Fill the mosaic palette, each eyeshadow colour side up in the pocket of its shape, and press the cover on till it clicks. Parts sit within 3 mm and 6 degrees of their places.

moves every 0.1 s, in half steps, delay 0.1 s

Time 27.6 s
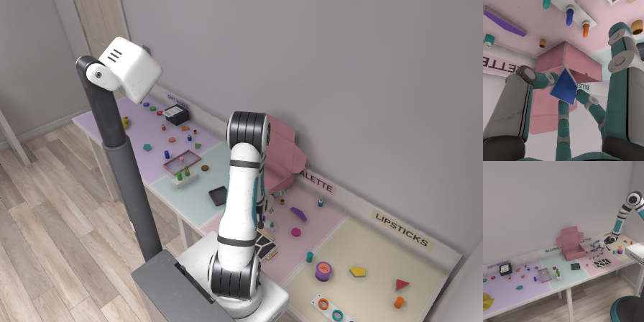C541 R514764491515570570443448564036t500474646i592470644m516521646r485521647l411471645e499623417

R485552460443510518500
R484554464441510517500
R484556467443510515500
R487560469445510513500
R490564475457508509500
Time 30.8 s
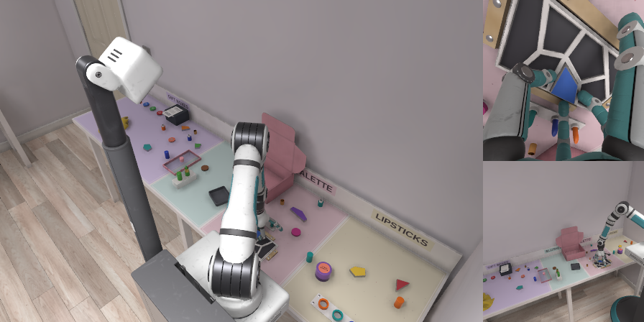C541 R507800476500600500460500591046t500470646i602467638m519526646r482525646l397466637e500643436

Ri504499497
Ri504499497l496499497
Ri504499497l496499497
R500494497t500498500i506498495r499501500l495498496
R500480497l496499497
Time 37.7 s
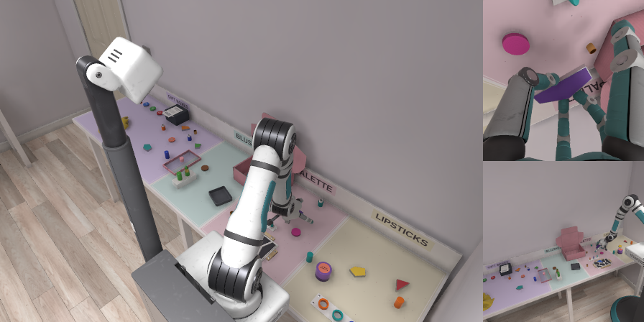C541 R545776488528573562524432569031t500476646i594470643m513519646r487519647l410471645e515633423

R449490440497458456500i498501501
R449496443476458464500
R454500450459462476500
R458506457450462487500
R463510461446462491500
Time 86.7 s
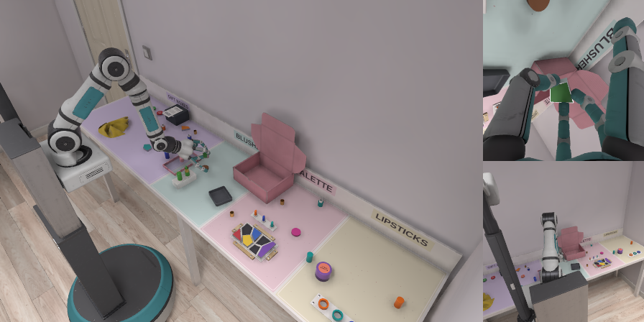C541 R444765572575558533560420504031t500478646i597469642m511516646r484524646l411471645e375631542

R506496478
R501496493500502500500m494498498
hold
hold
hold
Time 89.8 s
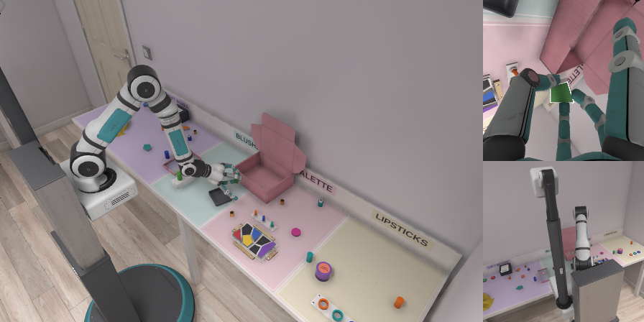C541 R485765523578557526561421491032t500478646i597469642m511517646r484525646l411471645e413630499

R528504408529542510500
R529504410537548513500
R526504415538548518500
R524504421534548528500
R523504428530548536500
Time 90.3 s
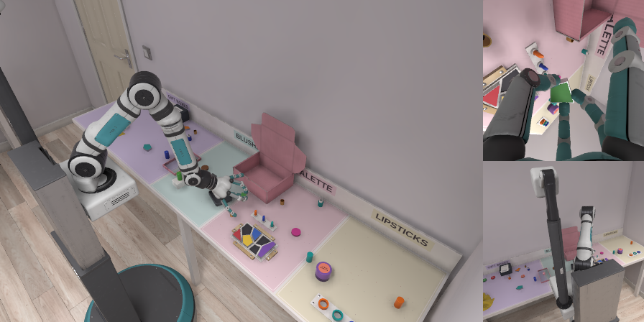C541 R492767500577563512558439447032t500478646i597468642m511517646r484525646l411471645e416630490

R521506433526546540500
R522508435524546542500
R522512435523546540500
R522518435520548540500
R520520437520550540500t500508496r509488493
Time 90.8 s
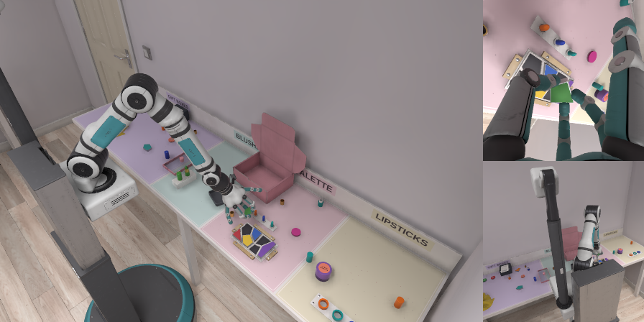C541 R499771480548588500539479410032t500478646i597469642m511517646r484525646l411471645e416629480

R520524440517550540500
R519530436514550540500
R519540436512550541500t500505498i499500500m496499499r506491496l501500500
R519550436509548541500
R515560446506536532500i499500501
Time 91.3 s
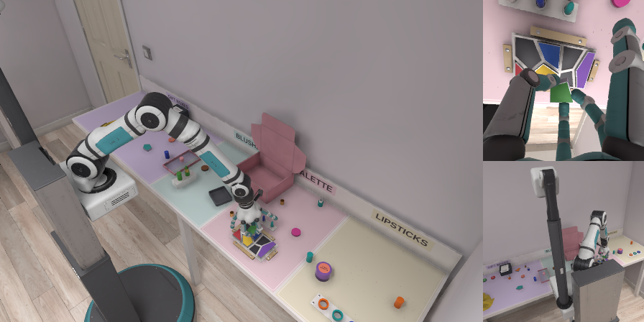C541 R504782463510600499495499400032t500478646i596469642m511517646r483524646l412471645e428646471

R511566459504524520500i497501502
R505554477502512510500i498501501l499500500
R500536494i502500499
R497516500499500499500i501500499
hold
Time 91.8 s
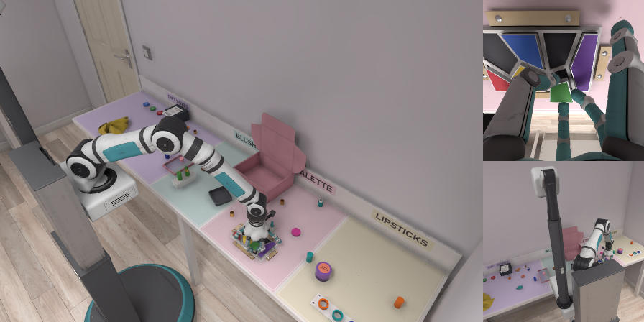C541 R505795457499600500484500401032t500478647i596469642m511517646r483524646l411471645e435659467

R497498500i501500499r507492495
Ri499500501
Ri497501501
Ri498500501r507492496
R496498502
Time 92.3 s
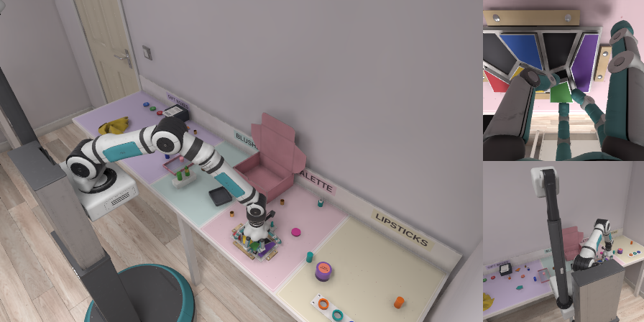C541 R505795457500600500484500401032t500478647i593470644m511517646r483524646l411471645e435660467

R494496503i498500501
R496496502i498501501
hold
hold
R499498501500498500500
R500500503500496500500
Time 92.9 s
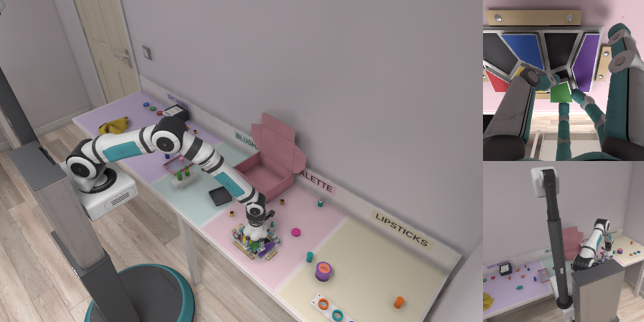C541 R505795457500600500485500401032t500478647i592470644m511517646r483524646l411471645e435659467

R500504503500496500500
R499506501500496500500
R497508500
R499508499
hold
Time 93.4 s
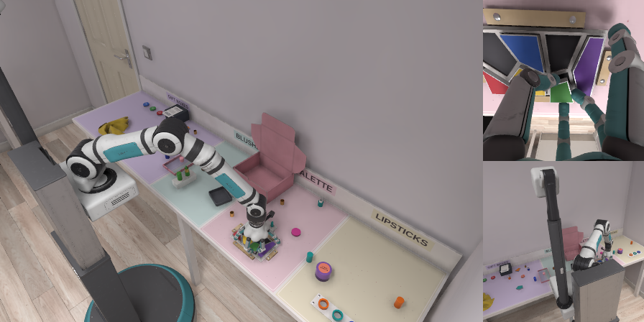C541 R505798457499600500487500401032t500478647i592470644m511517646r483524646l411471645e436661468

hold
hold
R497498503500498500500
R499498504500496500500
R500498503500496500500
hold
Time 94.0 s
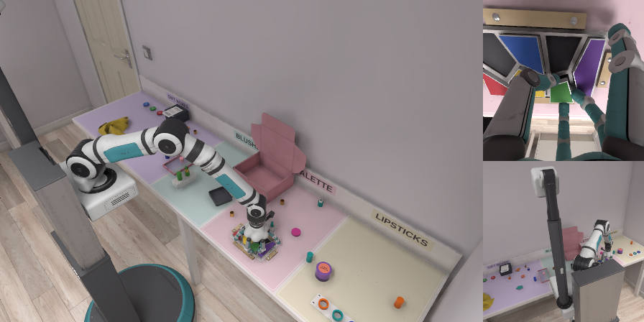C541 R506798458499600500489500401032t500478647i592470644m511517646r483524646l411471645e436662468

hold
hold
Rt500496499i502499498m502502500r498502499l494498497
Ri504499498
Rt500496499i505498497m501503500r498502499l494498496
Rt500497500i505498497r498504500l494498496
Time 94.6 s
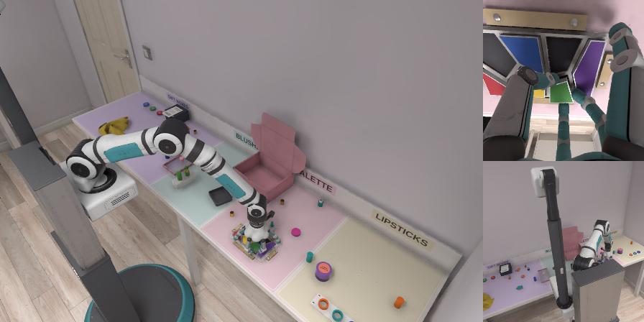C541 R506798458499600500489500401037t500474646i594469643m512518646r482526645l406470643e436662468

Rt500499501m501503500r499502501l494498496
Ri503499498l494498496
Rt500501501i504499497m502502500l494498496
Rt500501500m501500500l494498496
Ri504499497l494498496
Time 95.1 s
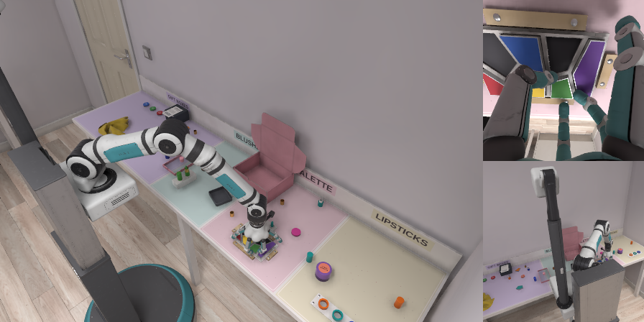C541 R506798458499600500489500401041t500473647i599468640m513520646r481528646l399467638e436662468

Ri504499497l495498496
Ri504499497
Ri504499497l497499497
R497494500t500496501i507498495m504505501r501497501l496499497
R497478500t500493501m506507501r500499501l497499498
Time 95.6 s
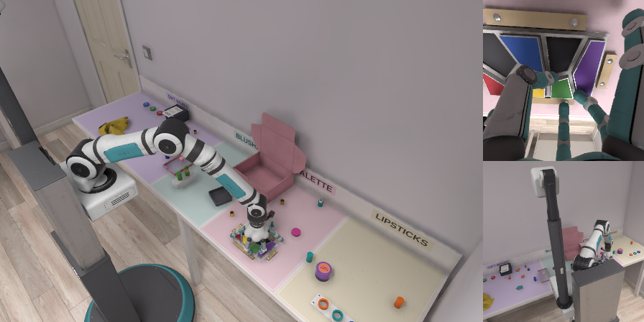C541 R506798458499600500489500401041t500473646i605466635m514520646r481528646l391465632e436662468

R495456506500500497500t500494500i505498496
R487434523500500489500i504499497l498499499
R478424545498498479500
R470432562497500465500
R466446572498504455500
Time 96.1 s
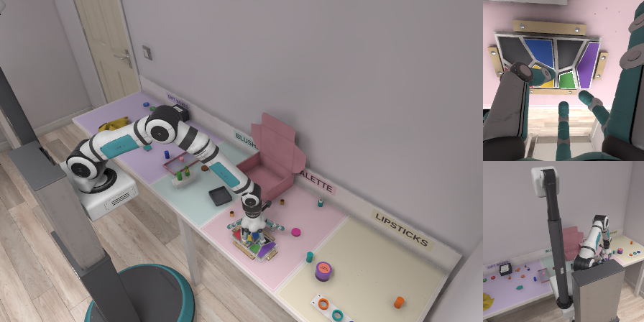C541 R503783465512599499490500400050t500467647i613464629m520527647r481527647l388463630e426642473

R462458577504506449500
R461466581508504447500
R459472582511504447500
R459478585516504447500
R461482586521500448500
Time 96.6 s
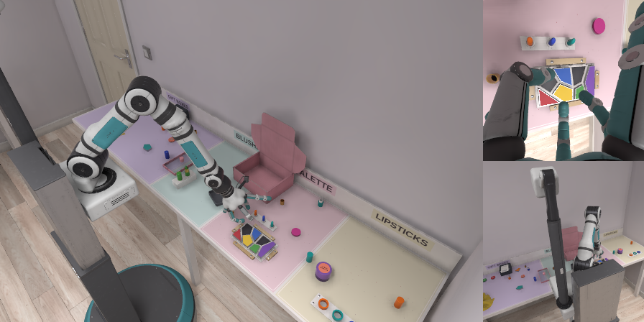C541 R495774485553585501487509401051t500467647i613464629m520527647r481527647l389464631e416630482

R458484589525498455500
R454484599527494468500
R453484609528492482500
R455484614527490495500
R456484606521488503500
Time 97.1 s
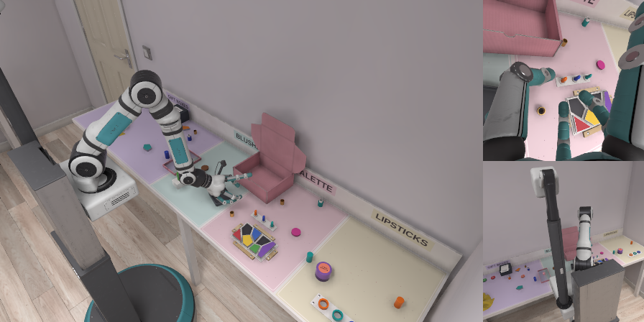C541 R484768512578559519496535406051t500467647i613464629m520527647r481527647l389464631e416631495

R460484594514486505500
R468486576509486502500
R479490552504488501500
R487494529501492501500
R495496512
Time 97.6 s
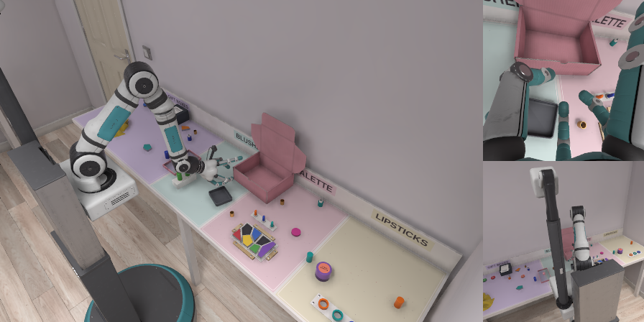C541 R474765537574558535506546411051t500467647i613464629m520527647r481527647l389464631e409629506

hold
hold
hold
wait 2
R501500496
hold
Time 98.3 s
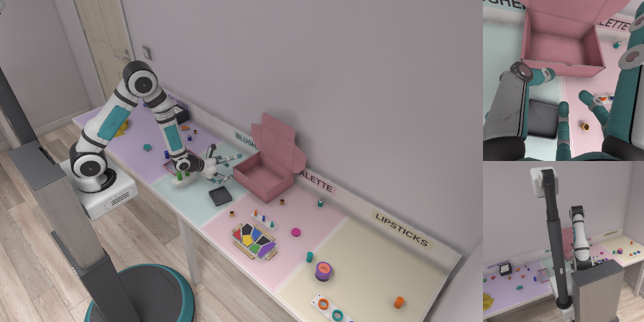C541 R474765538573558535507546411051t500467647i613464629m520527647r481527647l389464631e409629506

hold
hold
B500502500
B502509500
B505519500
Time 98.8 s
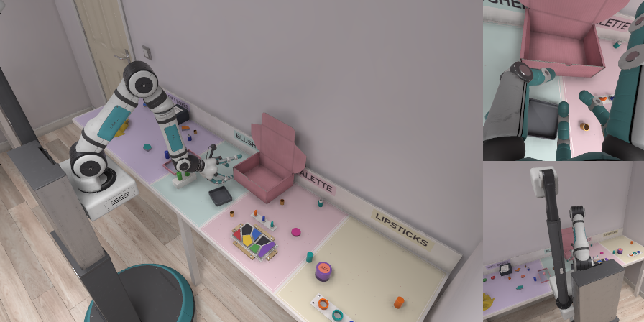C541 R474765538573558536507546411051t500467647i613464629m520527647r481527647l389464631e408629507

R496498502 B507530500
B509540500
B511548500
B513555500
B514559500
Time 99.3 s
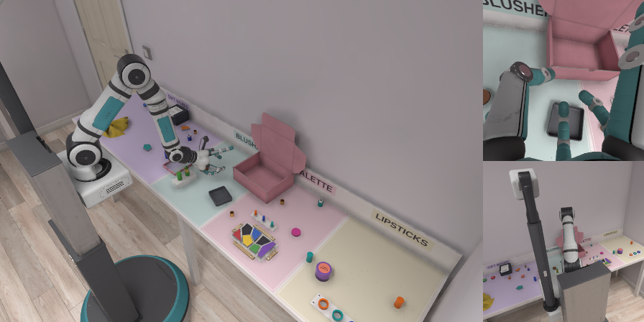C541 R461765559573558536507546411051t500467647i613464629m520527647r481527647l389464631e396629527

B514562500
B514563500
B514563500
B514560501
B513555501
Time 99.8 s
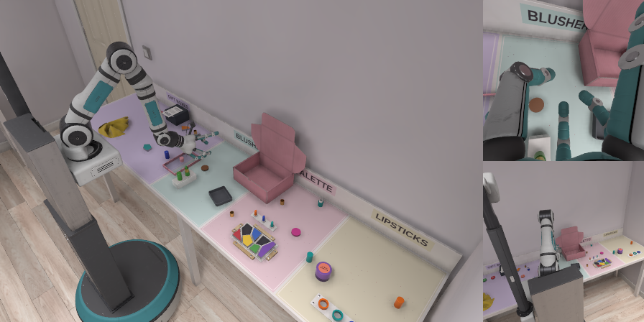C541 R442765589573558535507546411051t500467647i613464629m520527647r481527647l389464631e377629558

B511549500
B510542500
B508533500
B505523500
B503513500
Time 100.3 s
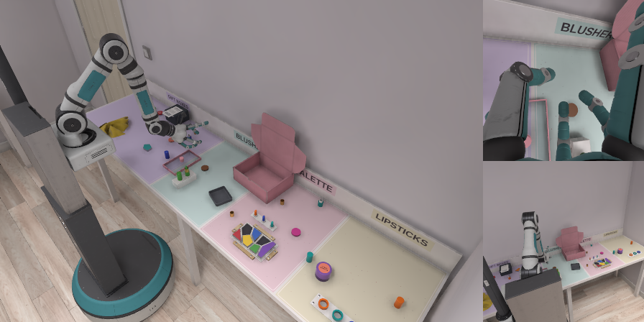C541 R431765608573558535507545411051t500467647i613464629m520527647r481527647l389464631e367629574

hold
hold
hold
hold
hold
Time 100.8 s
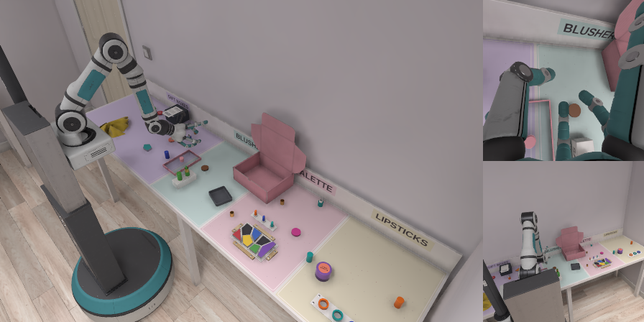C541 R430765609573558536507546411051t500467647i613464629m520527647r481527647l389464631e365629577

hold
hold
hold
R494498516499494499500
R486500536496488499500
R478502559487476493500
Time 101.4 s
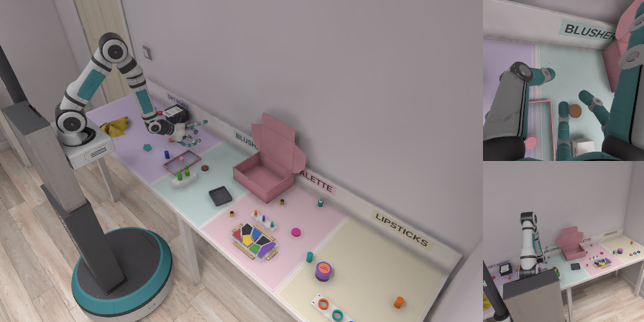C541 R430765610573558537509545411051t500467647i613464629m520527647r481527647l389464631e365629578

R473502573477466487500
R473500573470458480500
R476500567465454476500
R477500560462452473500
R478500556461452475500
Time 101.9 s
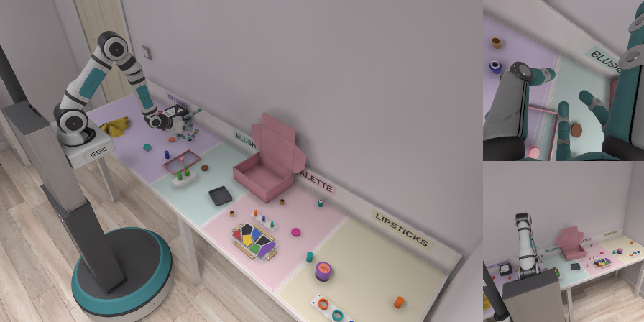C541 R423765629567558546543520412051t500467647i613464629m520527647r481527647l389464631e361630587

R482500554459452476500
R482502554458454480500
R484502553456454486500
R484502553454452490500
R484502550454452493500
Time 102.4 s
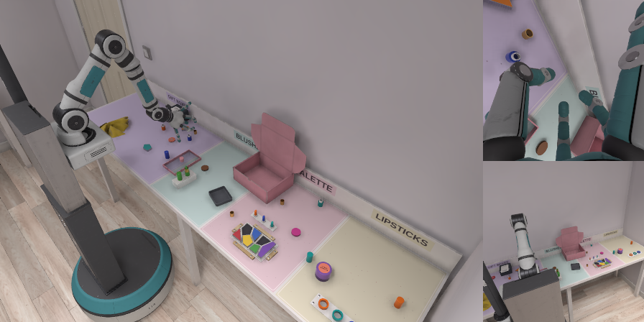C541 R418767646557565550577476441051t500467647i613464629m520527647r481527647l389464631e356630592

R485502549455452496500
R486504550455452499500
R486506550456450500500
R486510547459448500500
R485512546460446501500
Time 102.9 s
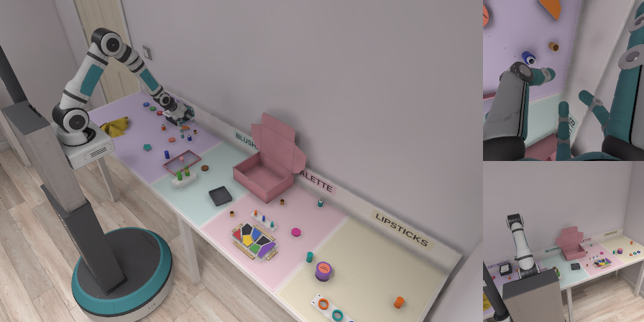C541 R413769662536585539591459504051t500467647i613464629m520527647r481527647l389464631e352631597

R485514546462446503500
R483518547465444506500
R485522549466444507500
R485526549466444510500
R485534549467444513500
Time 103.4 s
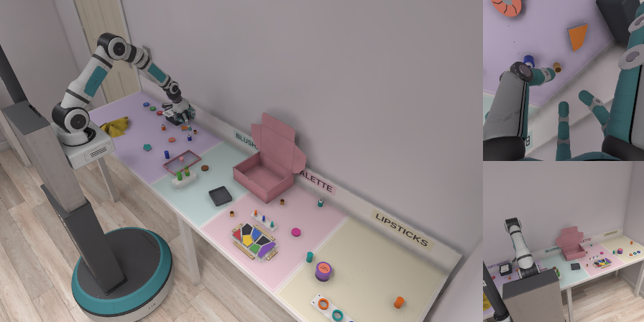C541 R408775675516597520574474562051t500467647i613464629m520527647r481527647l389464631e355642608

R485544549469446515500
R485558543475458515500
R486566536483470512500
R492554520493484505500
R497536506
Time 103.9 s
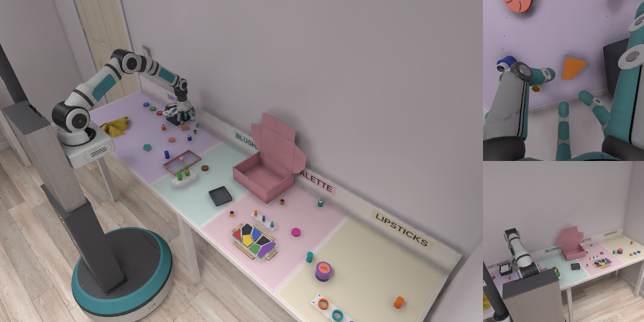C541 R404791687500600500544500590051t500467647i613464629m520527647r481527647l389464631e358666620

R499516499
hold
R500498497500500500500
hold
hold
